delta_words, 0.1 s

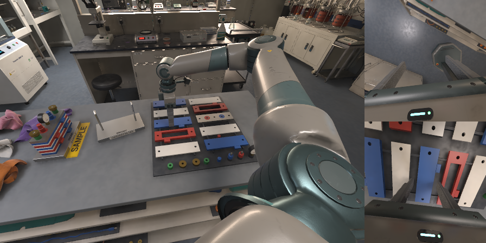R -58 527 598, 1 100 0, 16 0 -99, 73. L -502 197 -102, 1 100 0, 73 -1 69, 128. Base. Head -43 42. Camera 577, 0 68 74, 100 0 0

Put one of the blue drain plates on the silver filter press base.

R left 1 down 19 tipaway 0 B500500500 E501500
